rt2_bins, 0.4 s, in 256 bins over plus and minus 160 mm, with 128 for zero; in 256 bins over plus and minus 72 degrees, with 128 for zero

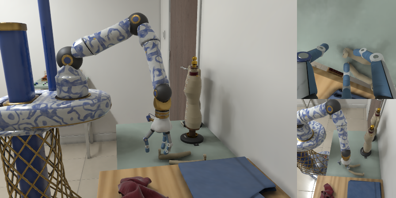R 437 -179 51, -3 1 -100, 100 0 -3, 61, tips 0 -58 146, 25 14 146, -25 15 146. Base. Camera 260 -1120 533, 13 96 -26, 99 -14 -2

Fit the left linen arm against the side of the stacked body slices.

0 128 128 121 127 128 128 146 128 128 128 128 128 128 128 128 128 128 128 128
